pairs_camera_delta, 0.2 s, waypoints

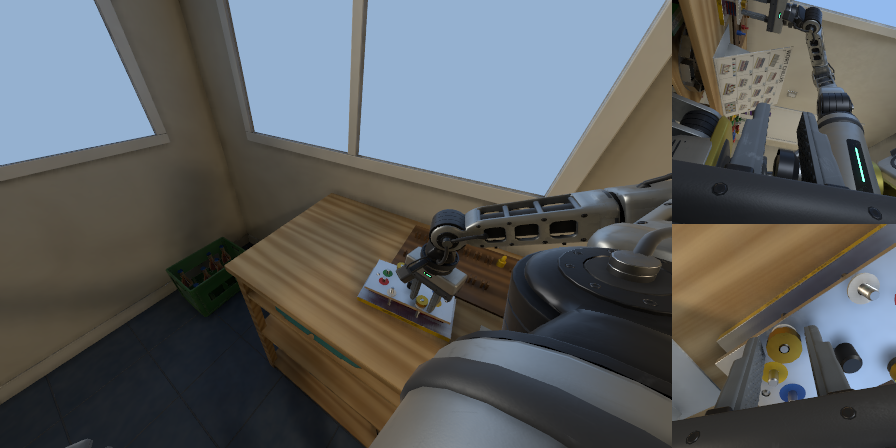R 205 180 529, 0 81 59, -63 -46 63, 35. L -251 236 222, 92 -23 32, 0 -80 -59, 25. Base. Camera 1322, 0 -81 -59

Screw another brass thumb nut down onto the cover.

R: position x=+0 y=+0 z=+0 rotation rx=+0.0 ry=-24.7 rz=-18.0 | L: position x=+0 y=+0 z=+0 | base forward=+0 left=+0 turn_left=+0.0
